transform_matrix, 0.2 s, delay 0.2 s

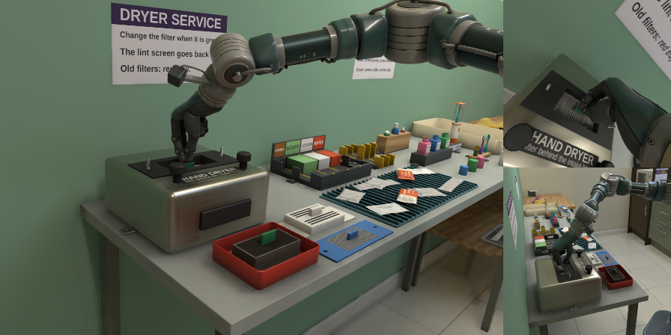R 674 -380 131, -1 0 -100, 82 -57 -1, 0, tips 15 46 123, 24 51 125, 5 52 124, -10 41 58, -22 42 52. Base. Camera 404 398 372, 17 -94 -30, -98 -20 8
matrix: 0.573 0.819 -0.013 0.674 0.819 -0.573 -0.005 -0.380 -0.011 -0.008 -1.000 0.131; gripper: 0.000; thumb: 0.015 0.046 0.123; index: 0.024 0.051 0.125; middle: 0.005 0.052 0.124; ring: -0.010 0.041 0.058; little: -0.022 0.042 0.052
base: 0.000 0.000 0.000

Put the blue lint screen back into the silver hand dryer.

matrix: 0.573 0.820 -0.010 0.635 0.820 -0.573 -0.005 -0.381 -0.009 -0.005 -1.000 0.177; gripper: 0.022; thumb: 0.015 0.028 0.124; index: 0.024 0.065 0.125; middle: 0.006 0.065 0.125; ring: -0.010 0.041 0.064; little: -0.021 0.039 0.059
